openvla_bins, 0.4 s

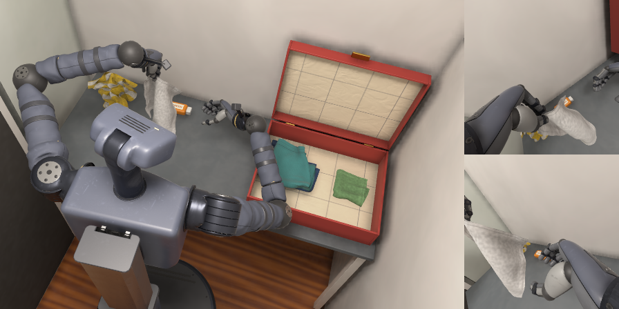R -100 -145 1614, -90 25 37, -1 -83 55, 47, tips 15 16 124, 21 78 125, 4 78 125, -12 78 121, -27 80 110. L -261 -267 1486, -7 54 84, -30 79 -53, 0, tips 14 -40 125, 20 -52 126, 4 -54 126, -13 -47 122, -27 -49 110. Base. Camera 1484, 7 -55 -83

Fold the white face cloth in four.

110 84 142 128 100 137 125 128 128 128 128 128 128 128 128 128 128 128 128 128 128 128 128 128 128 128 128 128 0 128 128 128 128 128 128 128 128 128 128 128 128 128 128 128 128 128 128
